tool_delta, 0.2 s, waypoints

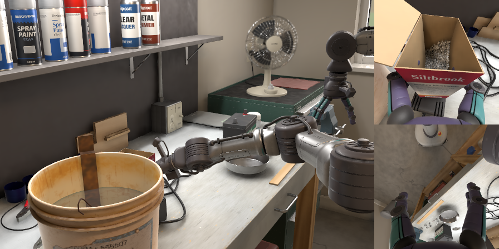R 328 274 866, 0 100 0, -98 0 -21, 83, tips 0 -50 96, 8 49 97, -8 49 97. L -118 414 911, -83 43 37, 41 0 91, 47, tips 0 29 96, 8 -30 97, -8 -30 97. Camera 548, 0 30 95, 100 1 0

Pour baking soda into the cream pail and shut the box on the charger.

R500500500 L501500500500500500485t500474492i500521496m500524495
